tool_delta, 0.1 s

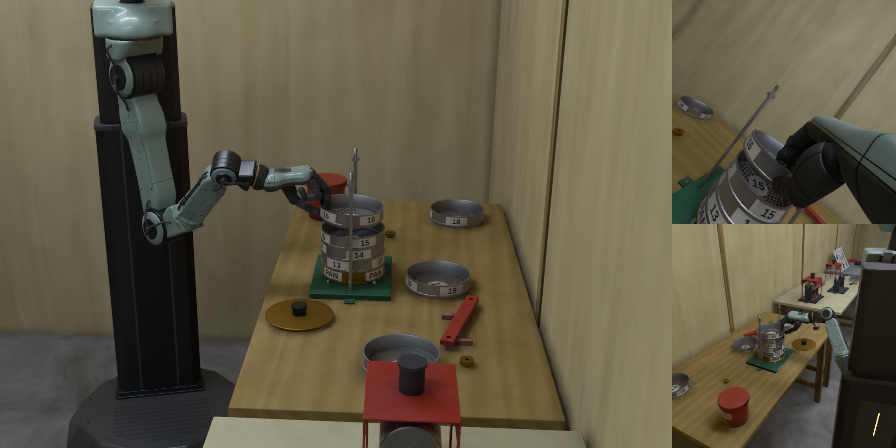R -41 782 2213, 57 82 6, 82 -57 9, 4, tips 20 44 148, 31 67 149, 8 66 150, -13 51 67. Base. Camera 985, 0 35 94, 100 0 0

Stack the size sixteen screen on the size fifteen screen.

R499503503499499500496t502515495i498493497m499491496r500500500 B500500500
